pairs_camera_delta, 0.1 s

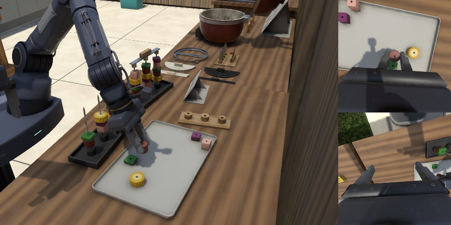R -373 28 658, 0 84 54, 48 -47 74, 110. L -75 92 880, 40 85 36, -35 50 -79, 28. Base. Camera 627, 0 -84 -54

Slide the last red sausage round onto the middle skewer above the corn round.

R: position x=+0 y=+0 z=+0 rotation rx=-0.1 ry=+0.0 rz=+0.0 | L: position x=-35 y=-53 z=+1 rotation rx=+0.3 ry=+0.0 rz=+0.0 grip=-2 | base forward=+0 left=+0 turn_left=+0.0
